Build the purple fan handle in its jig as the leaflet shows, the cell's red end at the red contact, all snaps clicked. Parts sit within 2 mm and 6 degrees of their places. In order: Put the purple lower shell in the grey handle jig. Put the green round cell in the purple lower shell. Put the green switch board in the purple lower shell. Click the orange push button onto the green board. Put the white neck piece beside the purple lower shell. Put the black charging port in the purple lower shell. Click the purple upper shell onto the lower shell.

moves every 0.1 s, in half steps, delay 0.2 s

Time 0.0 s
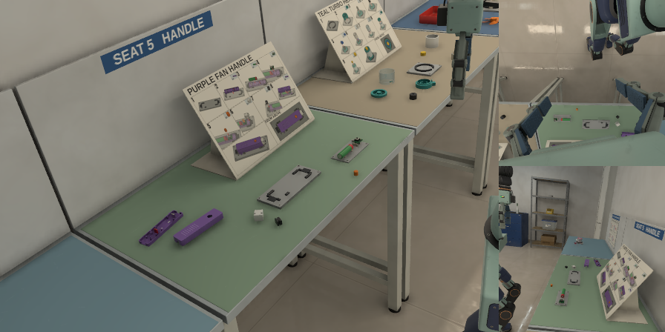C531 R596614501500600501460501408138e617525417

hold
B505501495
B516503484
B531505469
B544507455
B553508447
B555508445
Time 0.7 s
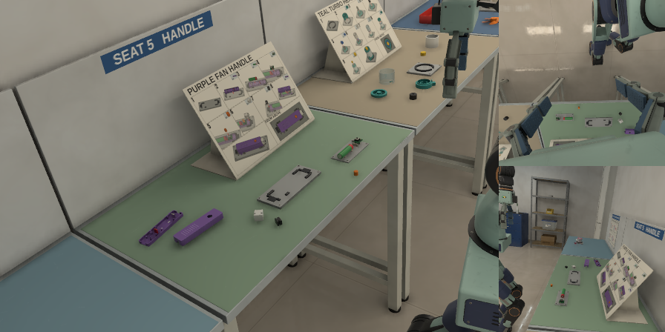C531 R592614505500600501452501412138e605525420

B553508447
B544507455
B532505466
B518503481
hold
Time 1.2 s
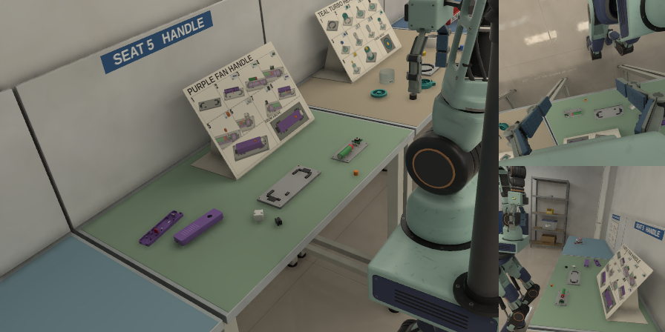C531 R583614514500600501437501422138e580525428

hold
hold
hold
hold
hold
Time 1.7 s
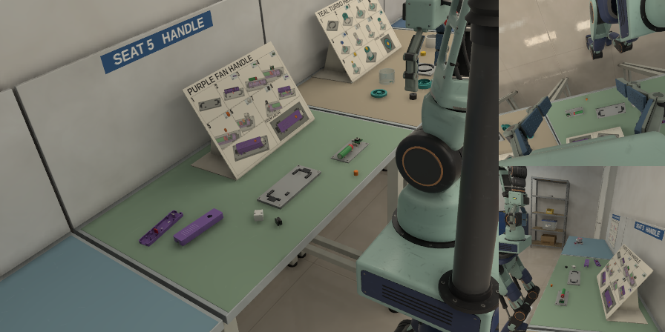C531 R583614514500600501436501423138e579525428

R490504501500500500460
R474510499500502500460
R452518499500508500460
R432524500500514500460
R412532499500520500460
R397538499500526500460
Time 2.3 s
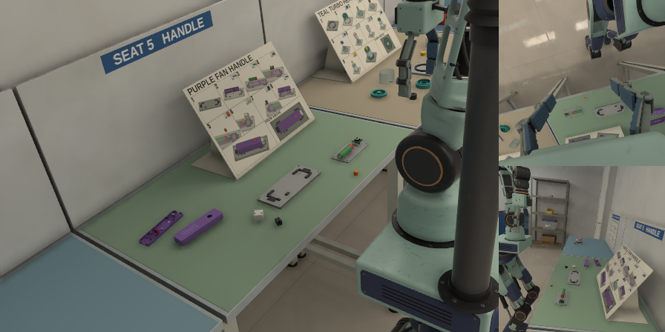C531 R575617514500600501433501426108e578525430

R393540498500528500470
R393540501499528502500
R392540500501528503500
R392540500502528501500
R395540499502528501500
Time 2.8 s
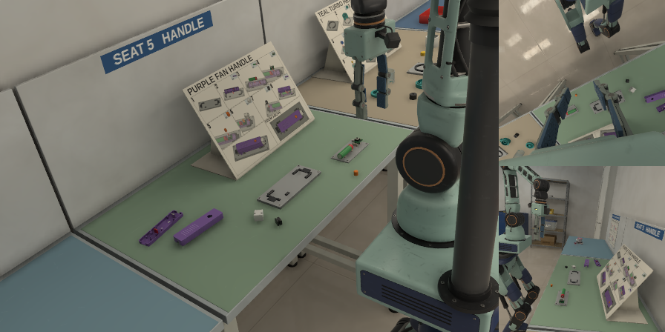C531 R547627514501600500417501445056e568524438

R391540502501528503500
R393538501501526503500
R392540500501528503500
R392540500501528503500
R393540501501526503500
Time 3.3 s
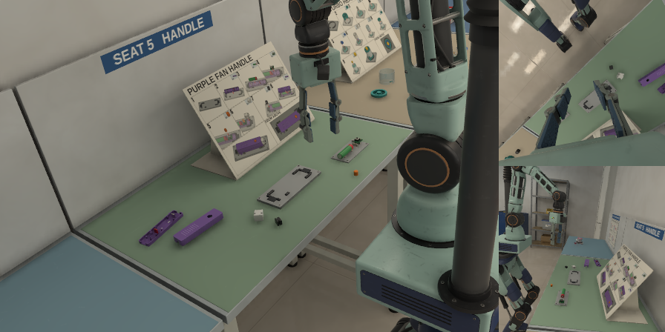C531 R517638514501600500405501468056e551526448

R392540503502528501500
R392538503502528501500
R393538501501526503500
R393540501501526503500
R391540502501528503500
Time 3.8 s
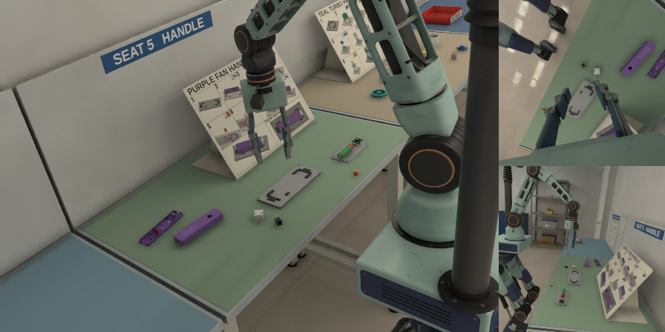C531 R488649514501600500400501494056e530533457

R391540502502528501500
R393540501502528501500
R393540501501528503500e423560504
R390540503501526503500e425566505
R390540503503526502500
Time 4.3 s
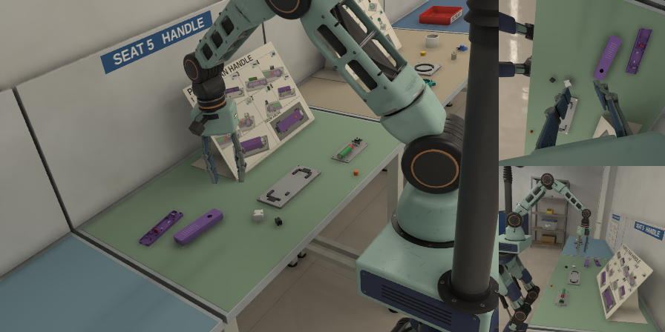C531 R458661514501600500402502521056e507548460

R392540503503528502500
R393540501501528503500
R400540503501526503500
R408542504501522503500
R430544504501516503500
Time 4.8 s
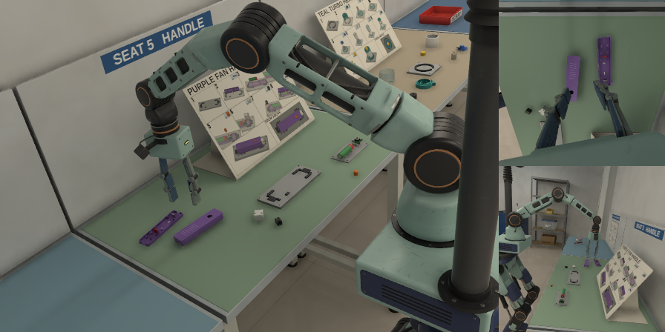C531 R429672514501600500411501546056e489571463

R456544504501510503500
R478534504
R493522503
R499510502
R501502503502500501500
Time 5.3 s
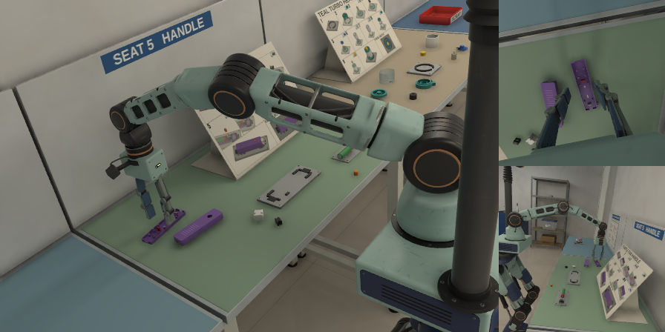C531 R415682514501600500416501555056e483587466

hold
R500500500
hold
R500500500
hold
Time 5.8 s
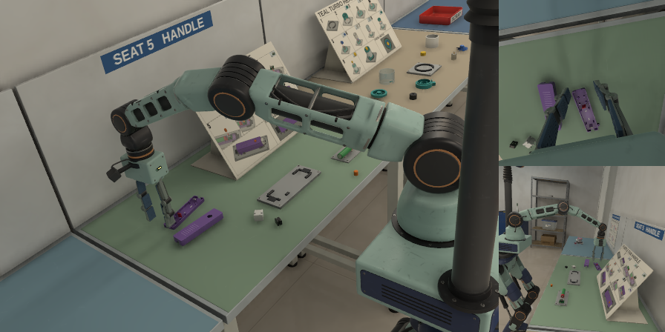C531 R415683514500600500416500555056e483586466

hold
R507494507
R517488518
R534486535500498500500
R547488548500494500500
R548500551
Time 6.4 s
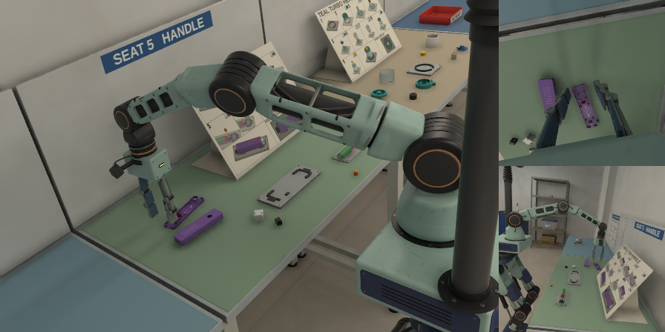C531 R419681518500600501416500554056e485583468

R540510544500496500500
R530514530
R518510519
R507506507
hold
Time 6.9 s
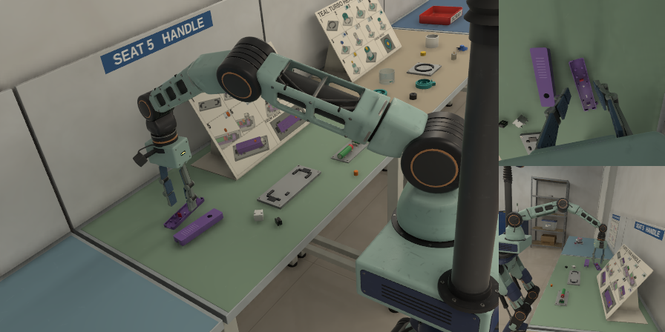C531 R429683528500600500414500552056e489581473

hold
hold
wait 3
R496512502
R493522503
R495526504503500499500
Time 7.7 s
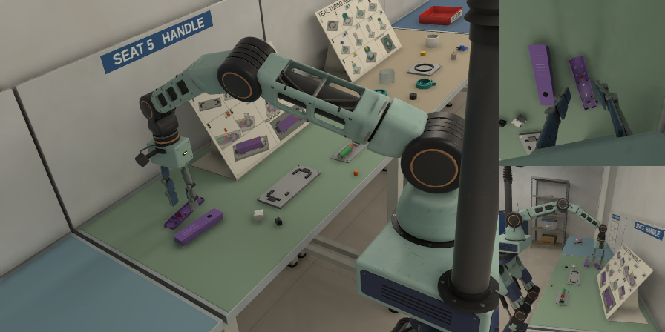C531 R429683529500600501414500552056e488582473

R496520502
R500512500
hold
hold
R500500500500500500460
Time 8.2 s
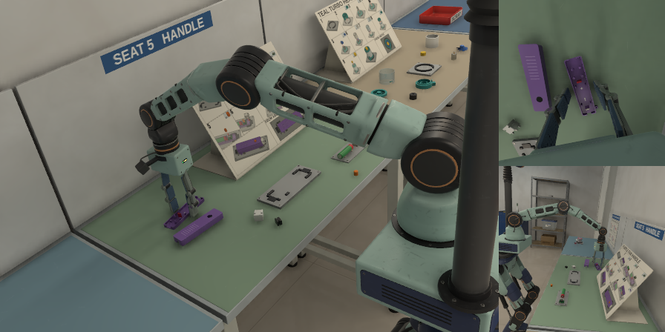C531 R428689529500600502414499552056e487585474

R500500500500500500460
R500500500500500500460
R500500500500500500460
R500500500500500500490
R500500500500500500490
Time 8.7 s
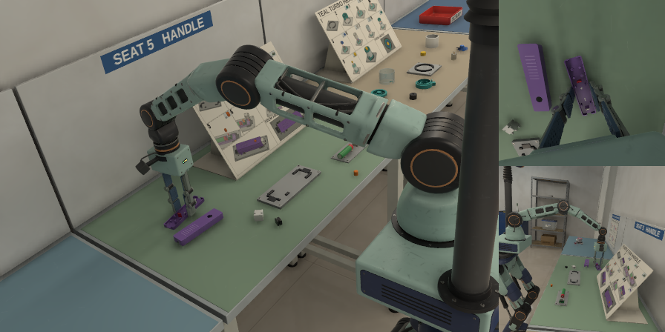C531 R428689529500600502414499552035e487585474

R500500500500500500490
hold
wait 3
R500488500
R503476499500498500500
R521462504500490500500
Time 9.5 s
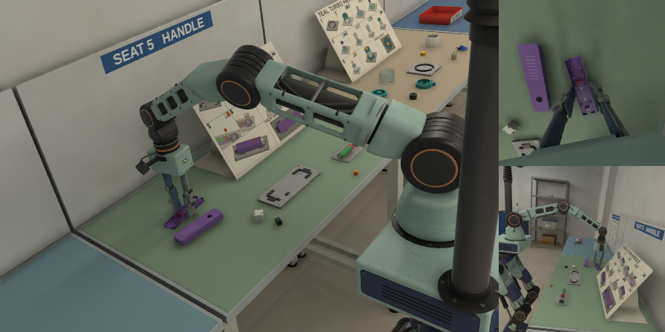C531 R428688529500600502414499552035e488584473

R540458508500478500500
R554468512499456502500
R560486514497432501500
R563496513498422499500
R562498512498420499500
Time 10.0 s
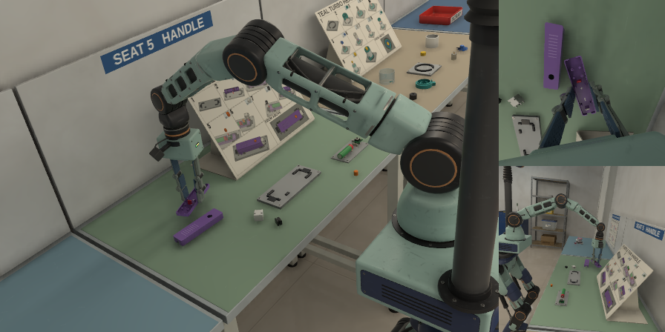C531 R439680532499600501402499520035e495571475

R562498512500420500500
R560500514500420500500
R562500512500420500500
R560500514498420499500
R562498512498418499500
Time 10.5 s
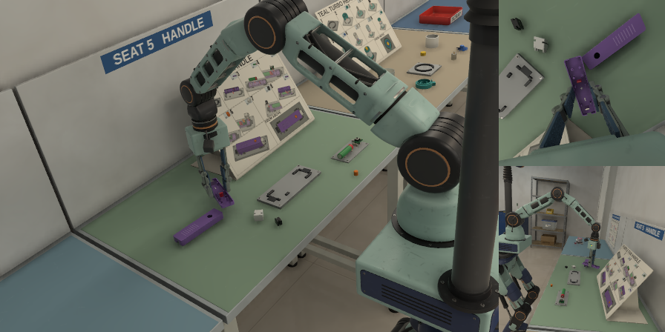C531 R456680535499600501415500447035e506561481

R560498514500420500500
R562500512500420500500
R560500514500420500500
R560500514500420500500
R563498513500420500500
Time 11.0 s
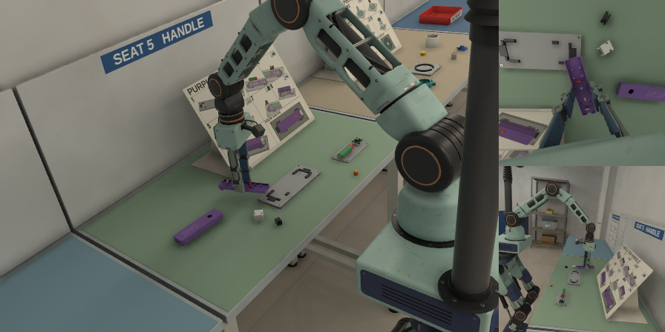C531 R473680539500600500476500403035e520556488

R562500512500420500500
R560500514500420500500
R560500514500420500500
R562502512500422500500
R559508513500438500500
